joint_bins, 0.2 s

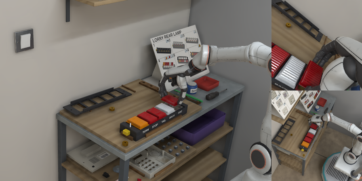R joints 14 -1 113 14 38 -45, 617 -68 103, 3 2 -100, 100 9 3, 70, tips 21 20 177, 34 112 178, 9 112 178, -14 60 81, -31 59 74. Torso joints 384. Camera -462 1258 969, 63 -63 -45, -68 -73 7

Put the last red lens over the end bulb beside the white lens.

128 128 128 128 128 128 104 128 128 128 128 128 128 128 128 128 128 128 128 128 128 128 128
